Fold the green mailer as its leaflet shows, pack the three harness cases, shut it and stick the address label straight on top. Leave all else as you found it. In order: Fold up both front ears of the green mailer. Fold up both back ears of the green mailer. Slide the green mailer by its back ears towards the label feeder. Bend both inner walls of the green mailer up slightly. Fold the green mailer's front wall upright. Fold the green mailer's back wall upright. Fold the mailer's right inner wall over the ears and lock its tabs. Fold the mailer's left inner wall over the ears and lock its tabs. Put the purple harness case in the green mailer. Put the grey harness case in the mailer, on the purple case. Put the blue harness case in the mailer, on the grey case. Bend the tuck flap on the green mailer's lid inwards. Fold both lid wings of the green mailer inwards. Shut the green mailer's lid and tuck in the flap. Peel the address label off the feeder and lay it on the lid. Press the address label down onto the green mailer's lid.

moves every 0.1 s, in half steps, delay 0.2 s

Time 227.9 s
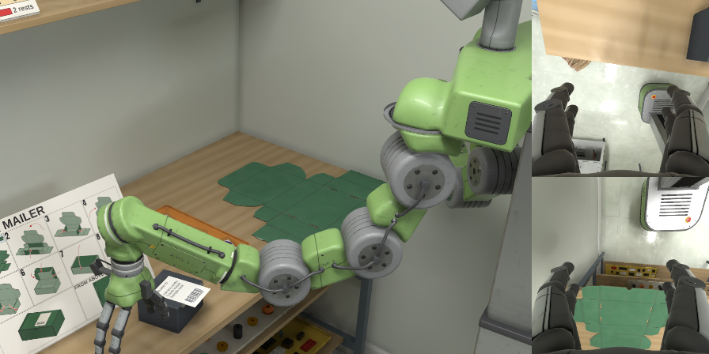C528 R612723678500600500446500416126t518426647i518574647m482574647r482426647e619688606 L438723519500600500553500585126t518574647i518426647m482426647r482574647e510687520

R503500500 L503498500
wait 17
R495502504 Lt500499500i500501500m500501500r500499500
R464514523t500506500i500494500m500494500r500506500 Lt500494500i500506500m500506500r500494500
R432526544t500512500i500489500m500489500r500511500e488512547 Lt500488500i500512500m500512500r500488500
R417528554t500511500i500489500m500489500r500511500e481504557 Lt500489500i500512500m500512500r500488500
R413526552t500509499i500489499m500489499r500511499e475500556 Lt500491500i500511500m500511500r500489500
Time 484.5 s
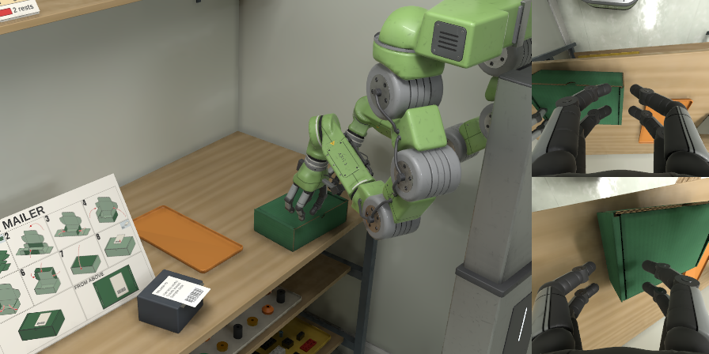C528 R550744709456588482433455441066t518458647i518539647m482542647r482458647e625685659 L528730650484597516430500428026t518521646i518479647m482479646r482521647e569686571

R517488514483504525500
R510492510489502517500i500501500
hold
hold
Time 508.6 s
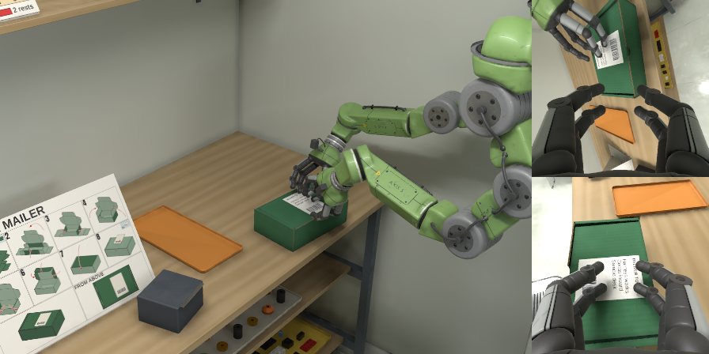C528 R532741694447572455434498575044t518470647i518530647m482528645r482471646e620670676 L536724650469574559535567435045t518531647i518470647m482470647r482530647e608686558

Rm500505502r500499501
Rm500506503
Rm500507503
L500500503
Rm500508503
R507526493m500509503
Rr500498501
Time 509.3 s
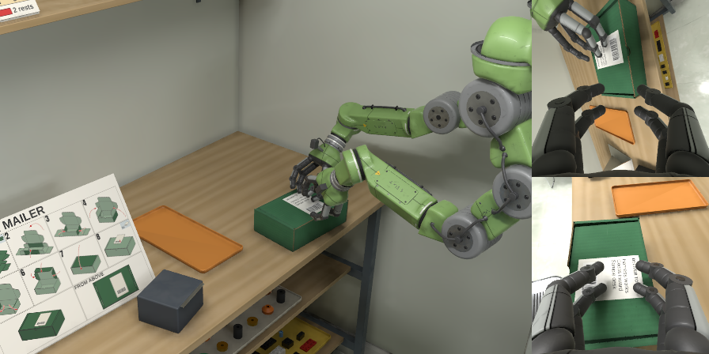C528 R532741694447572455434498575044t518470647i518530647m482527646r482471646e620670676 L536724650469574559535567435045t518531647i518470647m482470647r482530647e608686558

Rm500510503
Rm500511503
R510514496496500496500
R511490501496502496500m500512503
R513470512497504497500m500511503
R515452529499508501500m500506501r500501500
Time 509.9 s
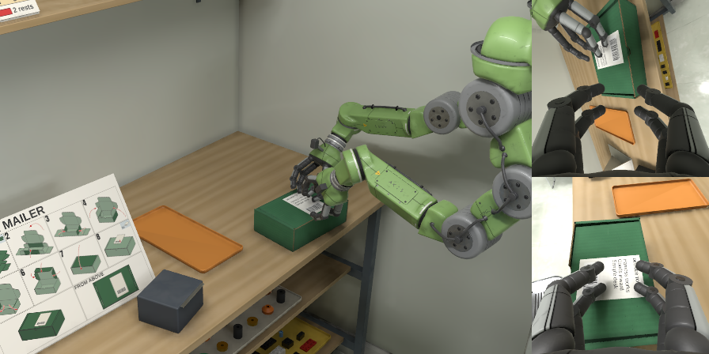C528 R533741694448572455434499575044t518470647i518530647m482530647r482469647e620670676 L536724650469574559535567434045t518531647i518470647m482470647r482530647e608686558

R525448542499512501500m500495499
R531452553500516500500m500492498r500501499
R531456561500518500500
R530460564499520499500
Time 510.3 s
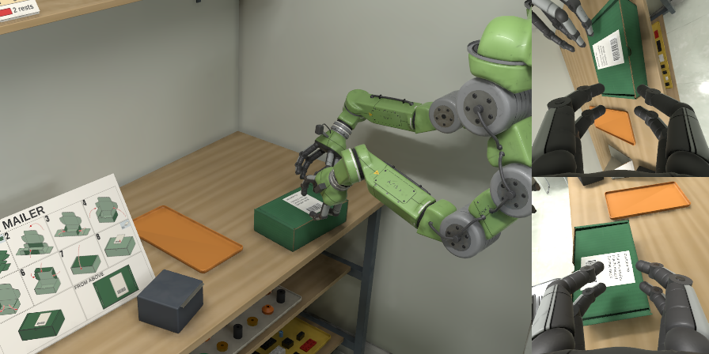C528 R536731702444572459440500580044t518470647i518530647m482536648r482470647e625669675 L536724651469575559535567434045t518531647i518470647m482470647r482530647e608686558

R523468552500514500500
R512486522500506500500
hold
hold
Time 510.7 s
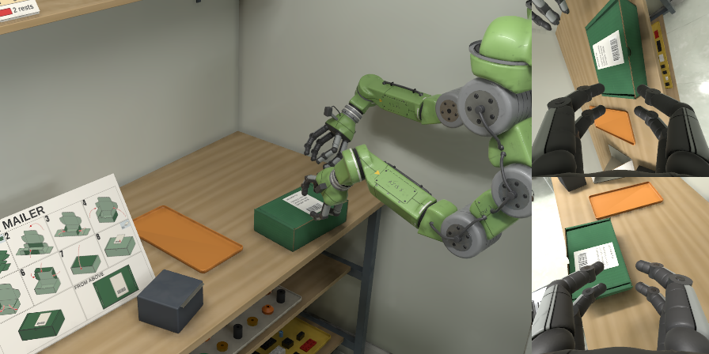C528 R542724715440572465450500587044t518470647i518530647m482531647r482470646e629667678 L536724651469575559535567434045t518531647i518470647m482470647r482530647e608686558

R500498497
hold
hold
hold
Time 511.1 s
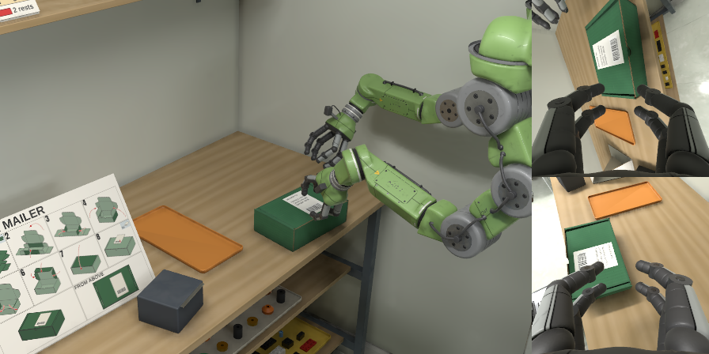C528 R542724715440572465451500587044t518470647i518530647m482531647r482470646e629667678 L536724651469575559535567434045t518531647i518470647m482470647r482530647e608686558

hold
hold
hold
hold
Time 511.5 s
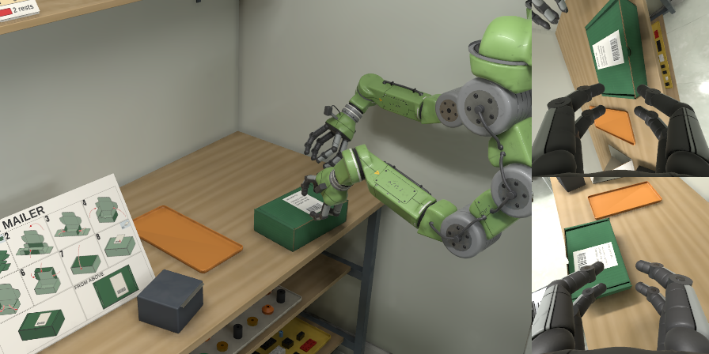C528 R542724715440572465450500587044t518470647i518530647m482531647r482470646e629667678 L536724651469575559535567434045t518531647i518470647m482470647r482530647e608686558

hold
hold
hold
hold
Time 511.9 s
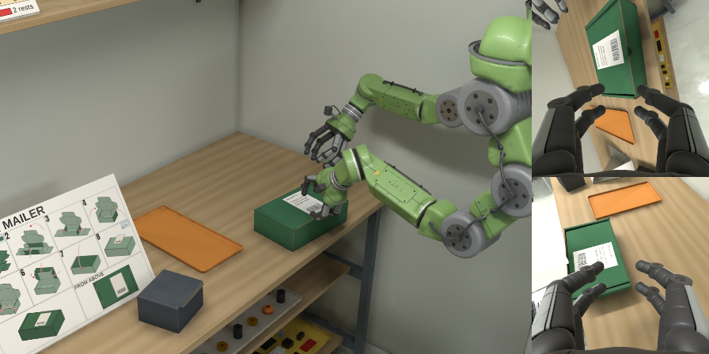C528 R542724715440572465450500587044t518470647i518530647m482531647r482470646e629667678 L536724651469575559535567434045t518531647i518470647m482470647r482530647e608686558

done
